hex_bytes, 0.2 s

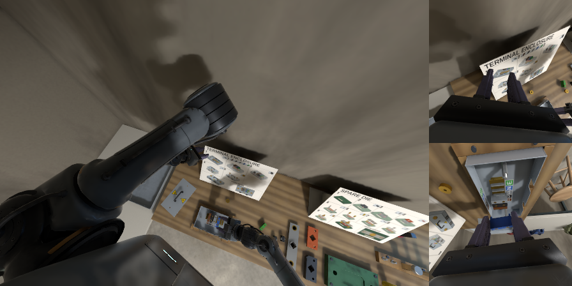R 34 914 -63, -59 78 22, -27 6 -96, 45. L -55 681 265, 55 75 36, 56 -1 -83, 32. Base. Camera 1018, 0 90 43, 100 0 0

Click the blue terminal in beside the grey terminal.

8947FC8EC7DA80C8D3A0A800800800800800800A8D800800800
